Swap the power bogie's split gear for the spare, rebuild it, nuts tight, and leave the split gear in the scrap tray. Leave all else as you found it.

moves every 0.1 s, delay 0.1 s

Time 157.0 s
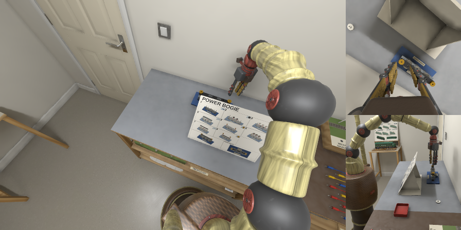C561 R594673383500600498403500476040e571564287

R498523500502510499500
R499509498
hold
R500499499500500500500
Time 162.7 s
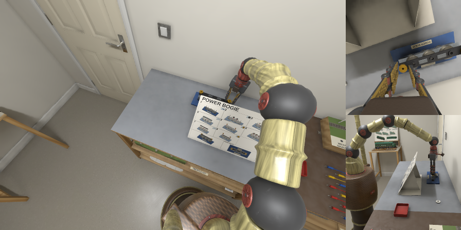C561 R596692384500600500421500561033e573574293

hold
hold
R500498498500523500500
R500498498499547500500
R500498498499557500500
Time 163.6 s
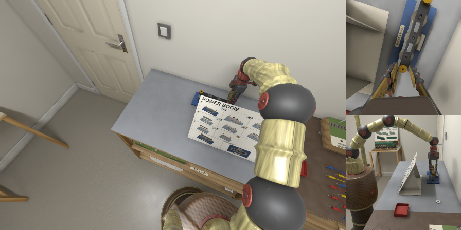C561 R596692384501600500515500599033e572574293

R500498498500558500500
R500498498500558500500
R500498498500558500500
R500498498500558500500
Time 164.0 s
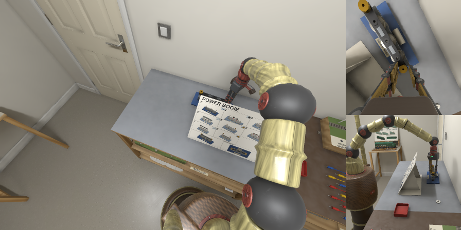C561 R596692384500600500584500555033e573574293

R500498498500558500500
R500498498500558499500
R500498498500558499500
R499498499500558500500
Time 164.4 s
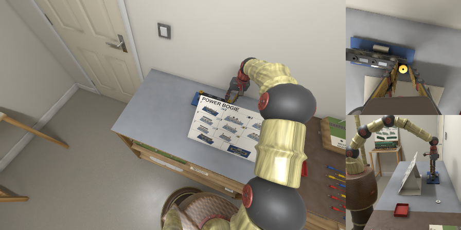C561 R596692384501600500599499484033e572574293

R500498498500558500500
R500498498500557500500
R500498498500557500500
R500498498501558500500
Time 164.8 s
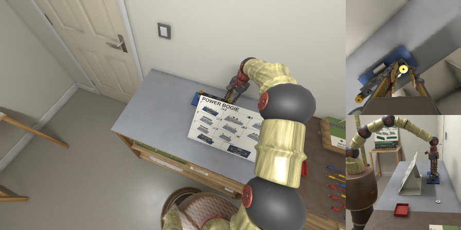C561 R596692384501600500545499411033e572574293

R500498498500558500500
R500498498500558500500
R500498499500558500500
R499498498500558500500
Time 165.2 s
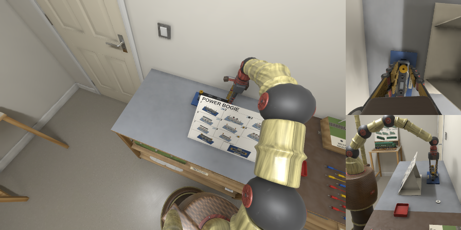C561 R596692384500600500463500407033e573574293

R499498498500558500500
R500498498500558499500
R500498498500554499483
R500498499500536500500
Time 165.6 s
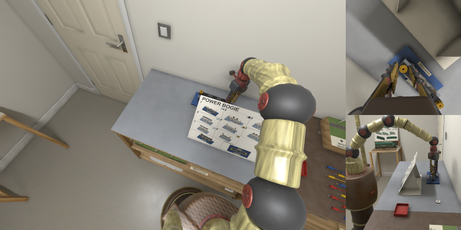C561 R596692384500600500410500456033e572574293

R500498499501512500500
R500498498501481500500
R500498498500456500500
R500498498500444500500
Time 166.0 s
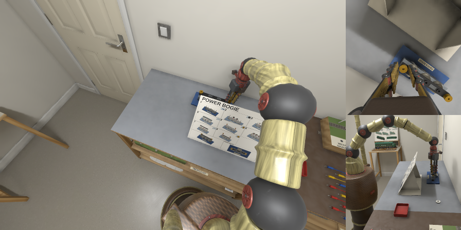C561 R596692384501600500403501475031e572574293

R500498499500442500500
R500498499500442500500
R500498499500442500500
R500498499500442501500
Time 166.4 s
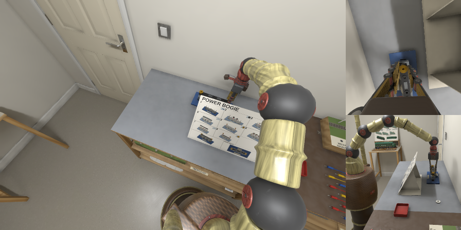C561 R596692384501600500462500407024e572574293

R500498499500442501500
R500498499500442501500
R499498499500442500490
R499498499500442500500
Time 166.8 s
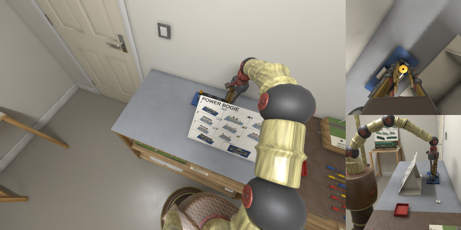C561 R596692384501600500544499410024e572574293

R499498499500442500500
R499498499500442500500
R499498498500442501500
R499498498500442501500
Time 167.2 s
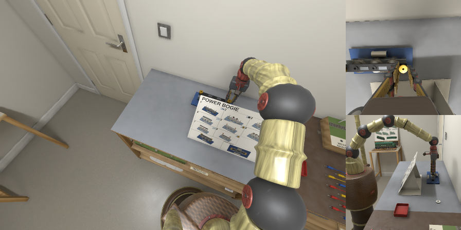C561 R596692384501600500593499463024e572574293

R499498498500442501500
R499498498500442501500
R499498498500442501500
R499498498500442501500
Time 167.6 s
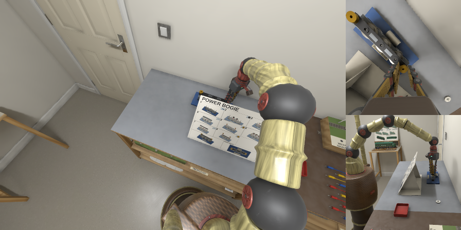C561 R596692384501600500589499545024e572574293

R499498498500442501500
R500498498500442501500
R500498498500442500500
R500498498500442500500
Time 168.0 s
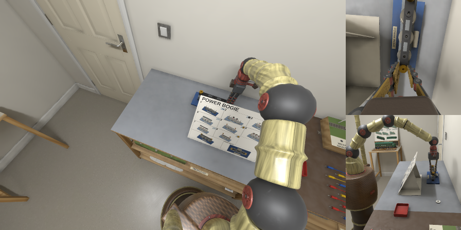C561 R596692384501600500526499597024e572574292

R500498498500442500500
R500498498500442500500
R500498498500446500510
R500498498500464500500
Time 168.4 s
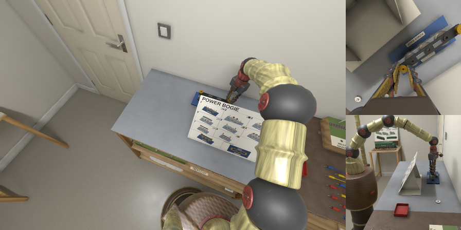C561 R596692384500600500437500578024e572574292

R500498498500484500500
hold
hold
R500498499500500500500
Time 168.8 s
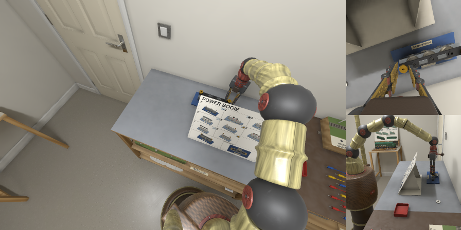C561 R596692384500600500421500561034e572574292

hold
hold
hold
R500498498500524500500
R500498498500547500500
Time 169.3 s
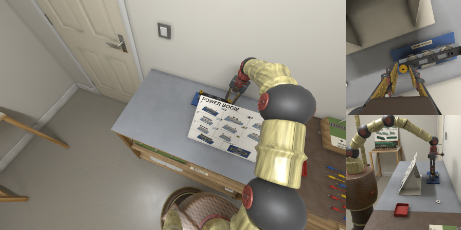C561 R596692384500600500421500561034e572574293

R500498498500557500500
R500498498500558500500
R500498498500558499500
R500498499500558499500
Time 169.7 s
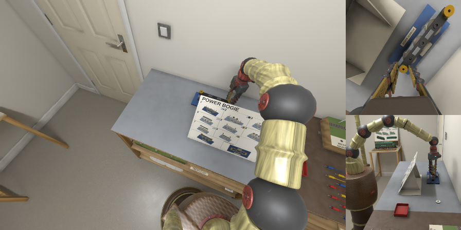C561 R596692384500600500483500599034e572574293

R499498499500558500500
R500498498500558500500
R501498498500558500500
R500498498500558500500
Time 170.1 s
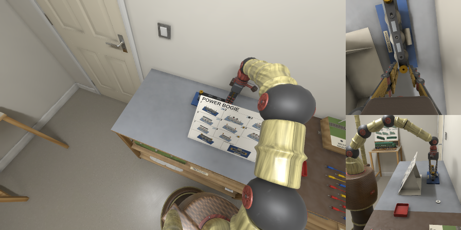C561 R596692384501600500563500578034e572574293

R500498498500558500500
R500498499500558500500
R500498499500558500500
R500498498500558500500
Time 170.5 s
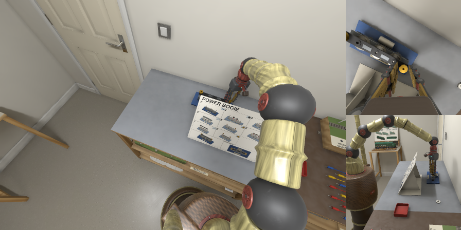C561 R596692384501600500600499505034e572574293

R500498498500558500500
R500498498500558500500
R500498498500558499500
R500498498500557499500
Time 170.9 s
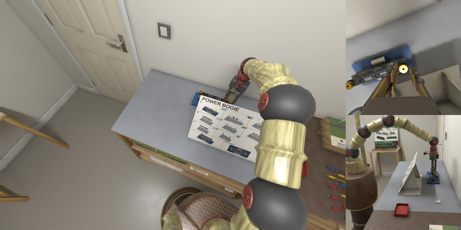C561 R596692384500600500570500429034e572574293

R499498499500557500500
R500498499501558500500
R500498498501558500500
R500498498500558500500
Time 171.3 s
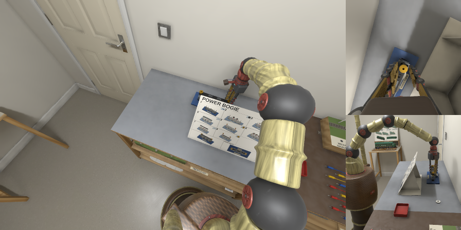C561 R596692384501600500505500400034e572574293

R500498498500558500500
R500498499500558500500
R500498498500558500500
R500498498500554500482
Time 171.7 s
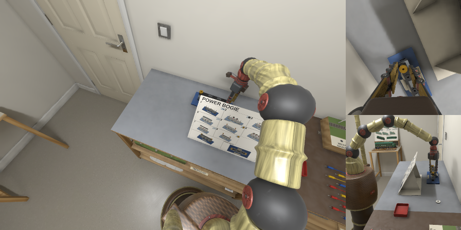C561 R596692384500600500422500438034e572574293

R500498498500536499500
R500498499500512499500
R499498499500481500500
R500498498500456501500
